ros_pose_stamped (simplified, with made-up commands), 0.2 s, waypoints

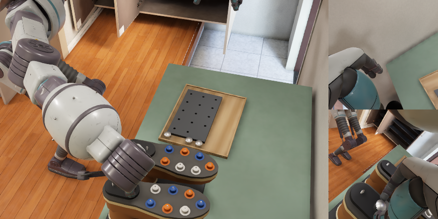R 676 -752 196, 2 1 -100, -22 97 1, 13, tips 22 33 154, 23 78 155, 9 54 93. L 761 -24 346, 0 0 -100, -100 0 0, 119, tips 22 14 152, 30 -130 154, 6 -130 154. Base. Camera 922 -1331 1052, -19 70 -69, 97 26 0
right_pose: {position: {x: 0.6763, y: -0.7521, z: 0.1962}, orientation: {x: -0.112, y: 0.994, z: 0.004, w: 0.011}}
right_gripper: {position: 0.0128}
right_thumb: {thumb_x: 0.0218, thumb_y: 0.0329, thumb_z: 0.1538}
right_index: {index_x: 0.0235, index_y: 0.0784, index_z: 0.1552}
right_middle: {middle_x: 0.0090, middle_y: 0.0539, middle_z: 0.0927}
left_pose: {position: {x: 0.7609, y: -0.0241, z: 0.3456}, orientation: {x: 0.707, y: -0.707, z: -0.001, w: 0.000}}
left_gripper: {position: 0.1190}
left_thumb: {thumb_x: 0.0215, thumb_y: 0.0136, thumb_z: 0.1519}
left_index: {index_x: 0.0299, index_y: -0.1296, index_z: 0.1536}
left_middle: {middle_x: 0.0058, middle_y: -0.1302, middle_z: 0.1545}
base: {forward: 0.0000, left: 0.0000, turn_left: 0.000}

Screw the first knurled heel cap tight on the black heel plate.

right_pose: {position: {x: 0.6751, y: -0.7533, z: 0.1961}, orientation: {x: -0.115, y: 0.993, z: -0.001, w: 0.005}}
right_gripper: {position: 0.0108}
right_thumb: {thumb_x: 0.0216, thumb_y: 0.0329, thumb_z: 0.1525}
right_index: {index_x: 0.0245, index_y: 0.0724, index_z: 0.1552}
right_middle: {middle_x: 0.0089, middle_y: 0.0541, middle_z: 0.0921}
left_pose: {position: {x: 0.7601, y: -0.0242, z: 0.3460}, orientation: {x: 0.707, y: -0.707, z: -0.001, w: 0.000}}
base: {forward: 0.0001, left: 0.0000, turn_left: 0.000}
